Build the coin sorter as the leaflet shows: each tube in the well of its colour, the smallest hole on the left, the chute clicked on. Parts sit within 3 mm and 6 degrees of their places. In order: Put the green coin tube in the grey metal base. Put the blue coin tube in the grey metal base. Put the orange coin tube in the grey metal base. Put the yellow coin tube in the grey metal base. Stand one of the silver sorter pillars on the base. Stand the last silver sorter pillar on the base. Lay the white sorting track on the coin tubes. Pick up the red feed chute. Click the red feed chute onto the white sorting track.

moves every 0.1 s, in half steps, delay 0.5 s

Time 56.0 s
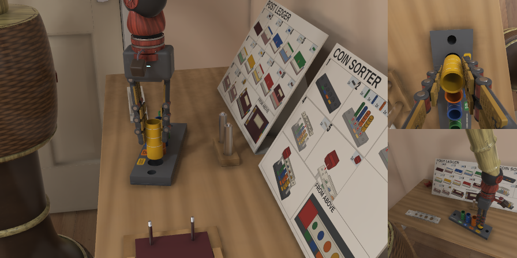C525 R475610483500600500401500510031e426454517

R498514501
hold
R498500501
hold
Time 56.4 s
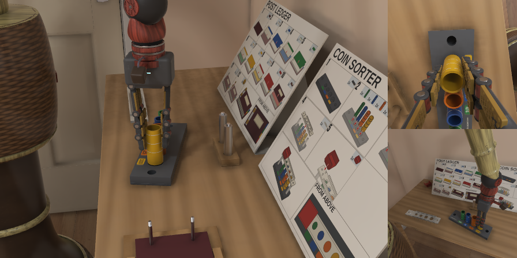C525 R475614483500600500401500510031e428456516

hold
R498500501500500500510
R498500501500500500509
hold
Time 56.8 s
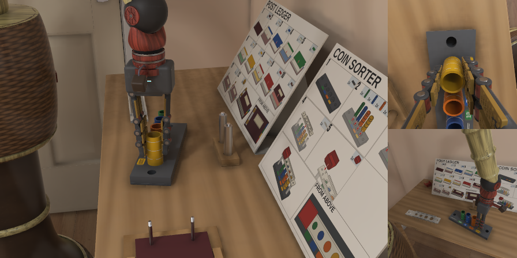C525 R475618484500600500401500510031e429459515

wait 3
Re511492490
R496494502
R496482502499500498505
R496460502
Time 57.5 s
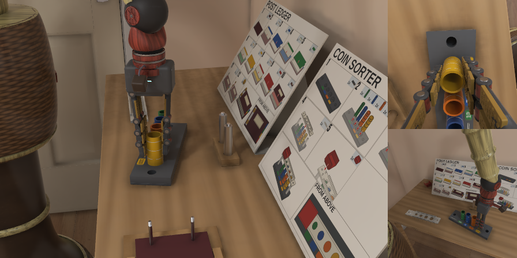C525 R475618484500600500401500510033e429459515

R505434502500500500500
R520418506
R547422511500500500496
R576438515
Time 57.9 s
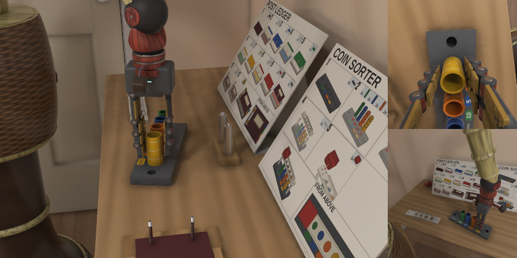C525 R475618484500600500401500510040e430458515

R594460520
R602472520
R601484521
R601492521
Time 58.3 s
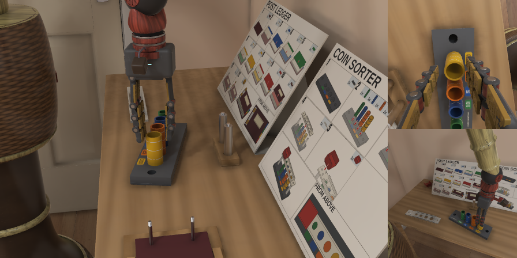C525 R476607484500600500401500510045e427451518

R585506520
R560520514
R530522508
hold
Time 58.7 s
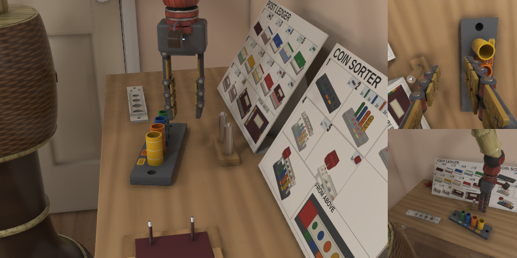C525 R494598487500600500401500510040e432451523

hold
hold
hold
R500516504
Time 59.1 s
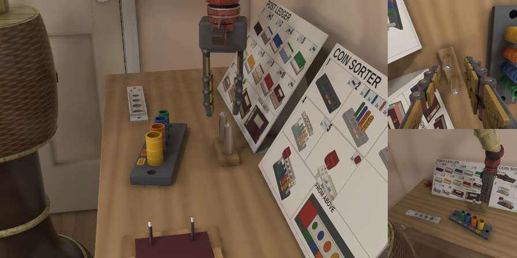C525 R512600491499600500401499510040e441459525

R500536509500500500493
R498554510
R500556504500500500486
R496552502
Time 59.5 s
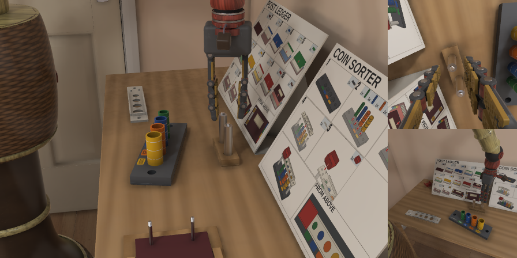C525 R513601491500600500401500510040e442461525

R496540502
R496520502
hold
R498496501
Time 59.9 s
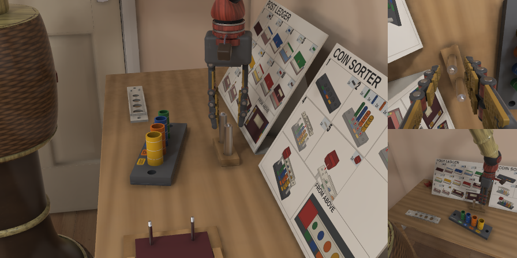C525 R514608492500600500401500510040e445465524

R498496501499500498483
hold
hold
hold
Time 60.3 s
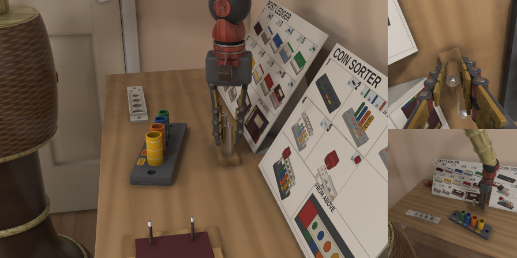C525 R514617492499600500401499510026e447471523

hold
hold
hold
hold
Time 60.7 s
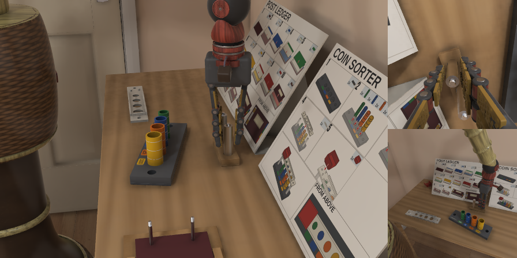C525 R514617493500600500401500510026e447471523

hold
hold
hold
hold
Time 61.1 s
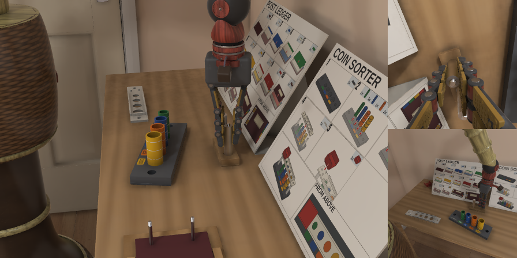C525 R514617492500600500401500510016e447471523

hold
hold
R497494499
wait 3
R496468502
R492440497
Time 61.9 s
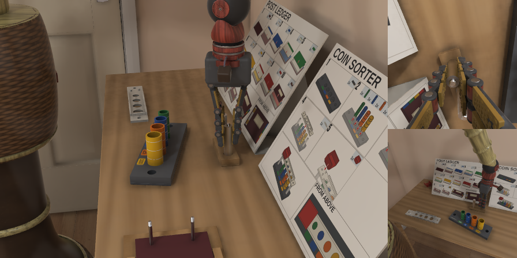C525 R514617492500600500401500510016e447471523

R473422471
R447432445
R426448429
R412462431
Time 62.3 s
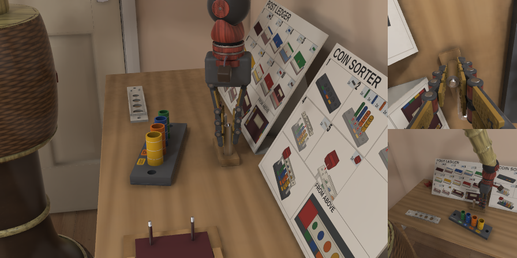C525 R514617492500600500401500510016e447471523

R400478443
R393488458
R388510474
R396526485
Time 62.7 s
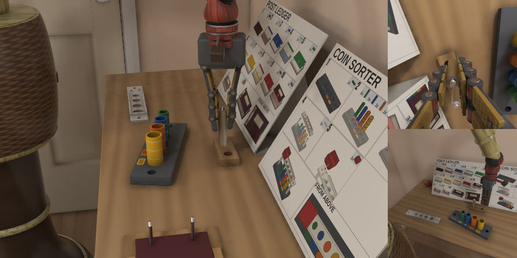C525 R509605487501600500401501510016e441462522

R422544495
R457544498
R483530501
Re515508489
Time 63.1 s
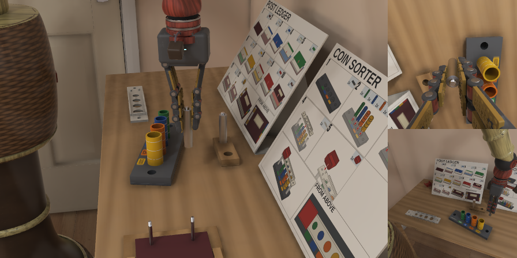C525 R490600475501600500401501510016e430454516

R496496502500500500500
hold
hold
R498504501
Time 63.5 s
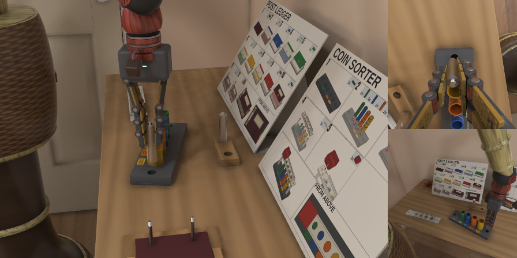C525 R474608473501600500401501510016e425454512

R496512502
R497518504
R498518501
R498522501
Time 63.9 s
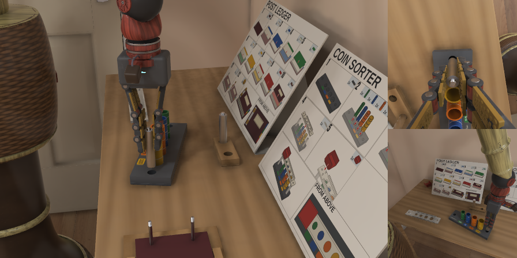C525 R474609473500600500400500510016e426454511

R496524502
R498516501
hold
hold
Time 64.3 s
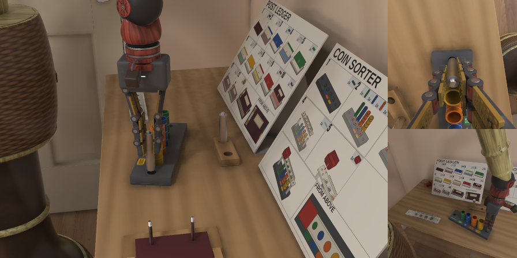C525 R473611473500600500401500510016e426456510

hold
R498498501500500500510
hold
hold
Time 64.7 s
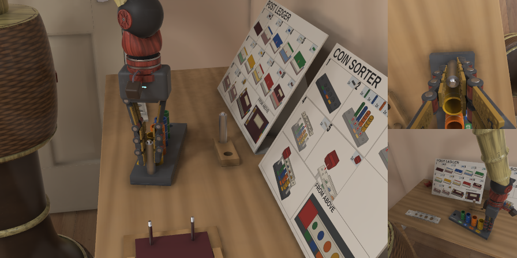C525 R474617473500600500401500510016e428459509

hold
hold
hold
R496482502500500500504
R496456502
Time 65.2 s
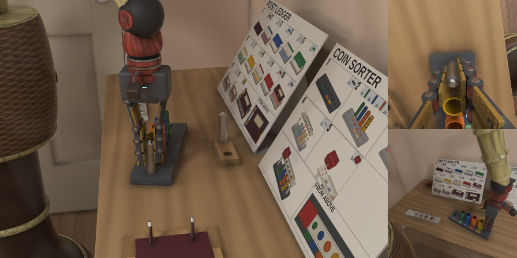C525 R474617473500600500401500510017e428460509

R502426504499500498511
R509404509
R524406526
R549424547
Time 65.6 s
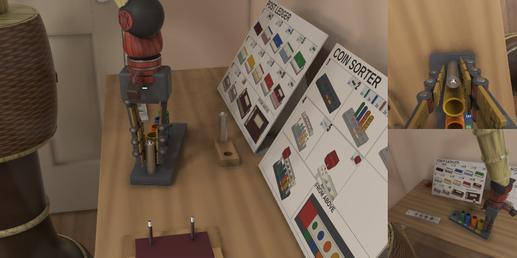C525 R474617473500600500401500510026e428460509

R571452566
R583472571
R582488574
R583496576
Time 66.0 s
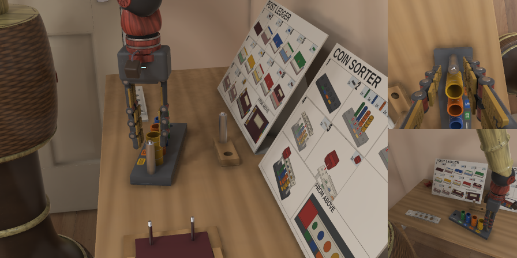C525 R474605474501600500401501510040e424451513

R580506575
R577518574
R567526561
R547532544
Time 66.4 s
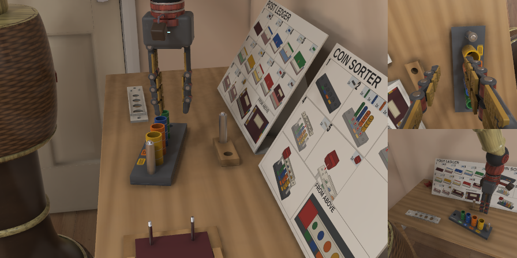C525 R485594483500600499401500510040e427446522

R525526524
R507512510
R499498503
hold
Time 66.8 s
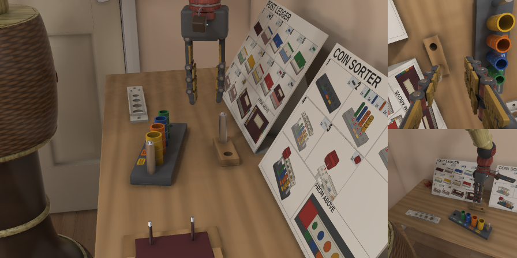C525 R504596500500600500401500510040e436451530

hold
R499516503
R499536507500500500493
R496556506
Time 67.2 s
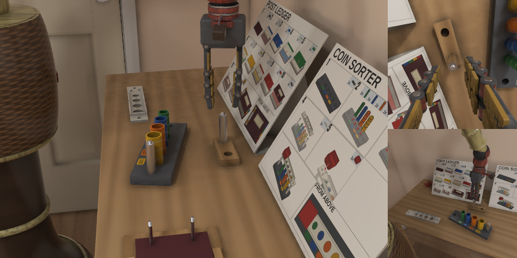C525 R512601506500600500401500510040e442456533

R499558503500500500486
R496554502
R496540502
R496520502
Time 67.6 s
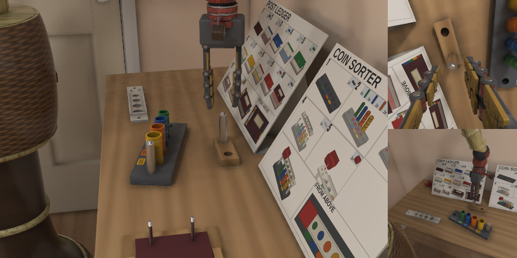C525 R512602507500600500401501510040e442457533

hold
hold
R497496499499500498483
hold
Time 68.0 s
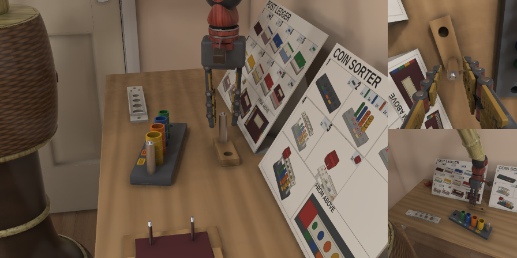C525 R512614507499600500401499510030e447465531

R498496501500500500500
hold
hold
hold
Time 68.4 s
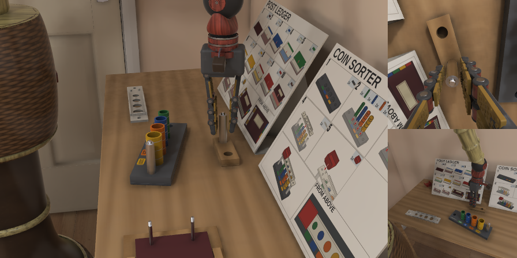C525 R512617507500600500401500510026e448467531

hold
hold
hold
hold
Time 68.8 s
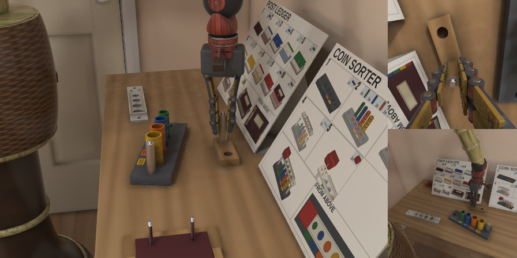C525 R512617507500600500401500510017e448467531

R496468502
R491440504
R464428522
R428440545
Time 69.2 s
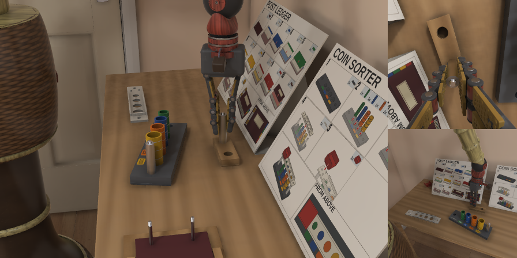C525 R512617507500600500401500510016e448467531

R408460562
R401478567
R399500568
R406512563
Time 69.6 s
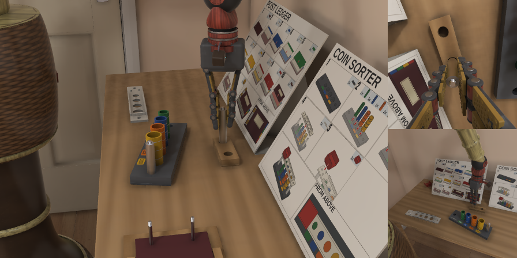C525 R512612507500600500401500510016e445463532

R427524550
R449530533
R476522516
hold
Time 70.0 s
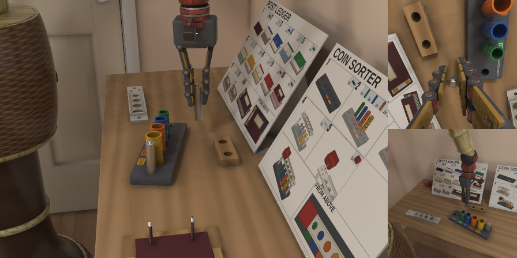C525 R495604518501600499401501510016e435449538

R498496501
hold
hold
R498502501
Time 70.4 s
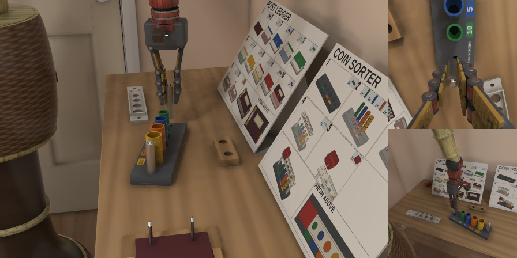C525 R480608529500600500401500510016e432447543

R500510500
R500516500
R500518500
R498522501
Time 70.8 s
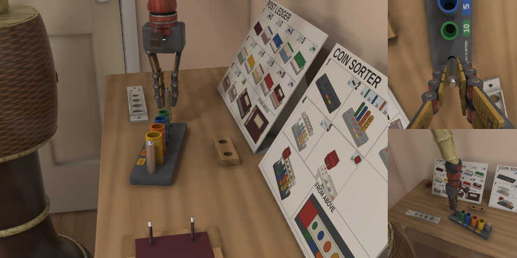C525 R479610529500600500401500510016e432447543

R498524501
R498516501
hold
hold
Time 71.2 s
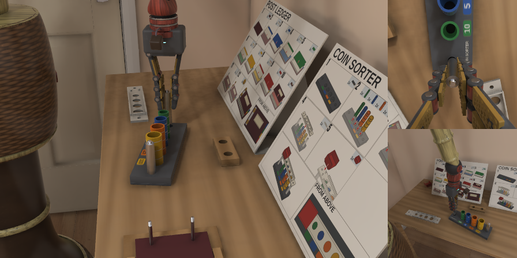C525 R480612529500600500401500510016e434449542

hold
hold
hold
R496498500
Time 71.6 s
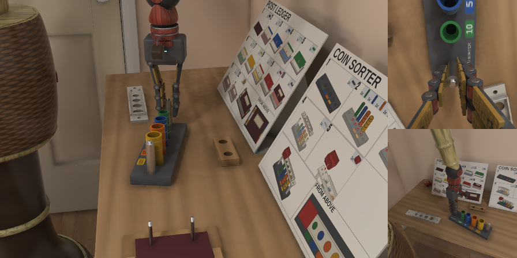C525 R480617529500600500401500510016e436453542

hold
hold
R496498502500500500510
R496498502500500500509
hold
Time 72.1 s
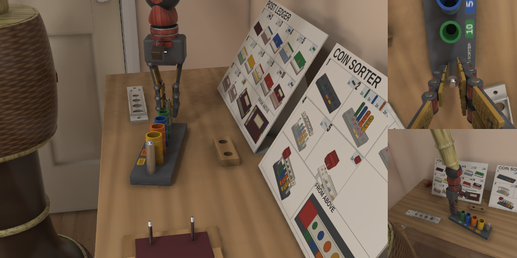C525 R480617529500600500401500510016e436453542

hold
hold
hold
hold
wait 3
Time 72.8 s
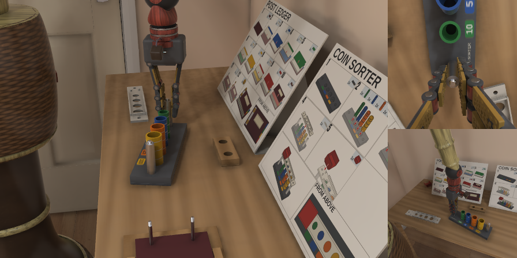C525 R480617529501600500401500510016e436453542

R498482501500500500505
R498456501
R494432510500498500540
R482422528500496500540
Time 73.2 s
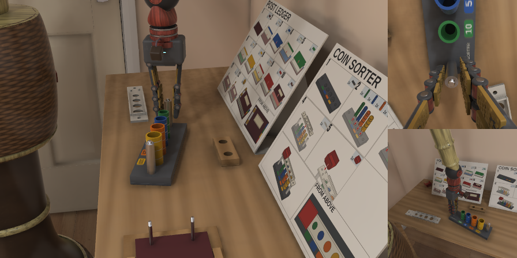C525 R480617529500600500401500510025e436453542

R467438556500492500540
R456468581500488500500
R447500598500484500500
R445516604501484502500
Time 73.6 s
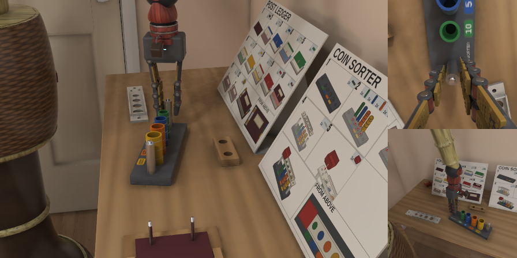C525 R480615529500600500401500510025e434450542

R444522602501484502500
R445526599501484502500
R444532597502484499500
R448538596502486499500
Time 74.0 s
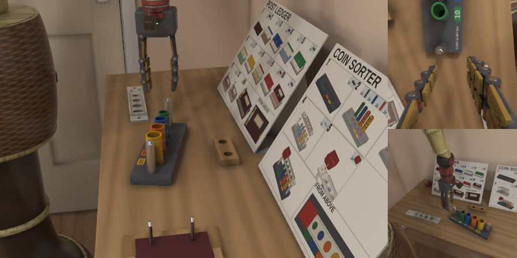C525 R474602539501600500400501505053e426440550

R455542581502488499500
R468544558503490501500
R480534532
R493516512
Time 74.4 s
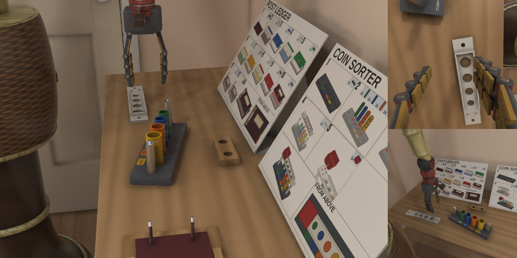C525 R464607560500600499400500493069e425440562

hold
hold
hold
hold
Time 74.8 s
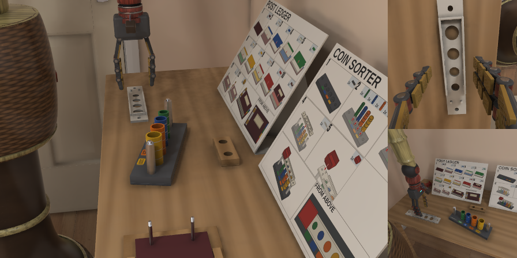C525 R455615576500600499401500485069e427445573

hold
R499498498
R501498497
hold
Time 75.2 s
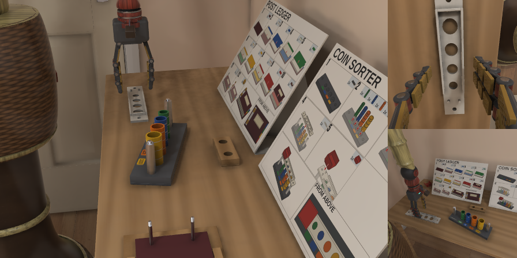C525 R454618578500600500401500484069e429447574

hold
hold
R499516498
R501534497500498500486
R499542498
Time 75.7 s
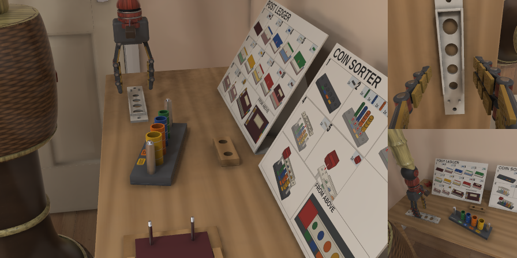C525 R454618578500600500401500484069e429447574

R502534499
R498520501
R497506499
hold
R497496499499500498480
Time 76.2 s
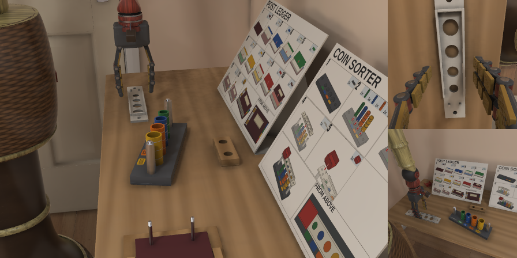C525 R455621577500600500401500484069e432450574

Re517498503
R498498501500500500500
hold
hold
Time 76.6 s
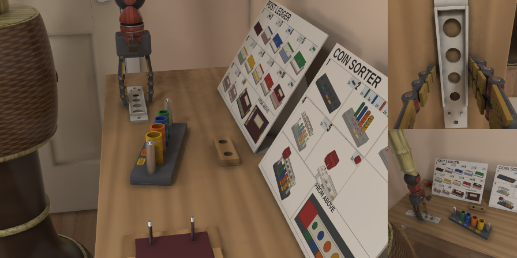C525 R455627577500600500401500483055e435454574

R499498498
hold
hold
hold
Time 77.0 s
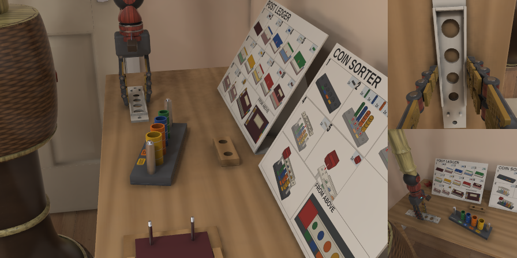C525 R455626577500600500401500483046e436454575

R499472494
R503446483
R512426456500504500500
R518424431500508500500
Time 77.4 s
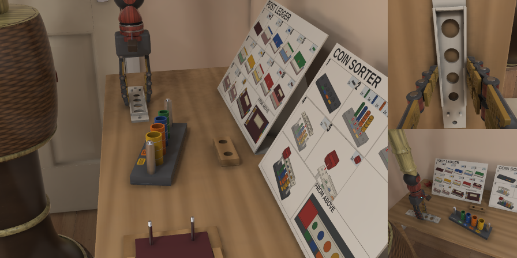C525 R455626577500600500401500483045e436454575

R525428413500510500500
R530436404500510500500
R532446399499510503500
R532450396498510501500
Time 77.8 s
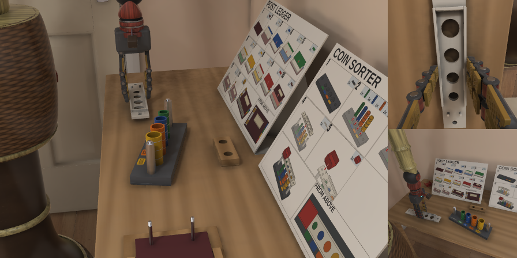C525 R456622576500600500401500483045e433450573

R530456395498510501500
R532458394497510499500
R531464392498512501500
R533468391496512500500
